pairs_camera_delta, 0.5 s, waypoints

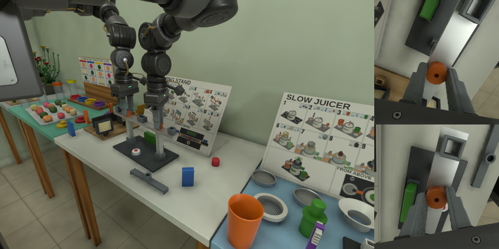R -103 -3 698, -2 91 41, -20 39 -90, 27. L -249 -56 806, -2 91 40, -44 36 -83, 27. Base. Camera 448, 2 -91 -41

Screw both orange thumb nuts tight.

R: position x=+0 y=+0 z=+0 rotation rx=-1.5 ry=+61.0 rz=+27.4 grip=-8 | L: position x=-1 y=-1 z=+1 rotation rx=-1.3 ry=+60.6 rz=+27.0 grip=-8 | base forward=+0 left=+0 turn_left=+0.0
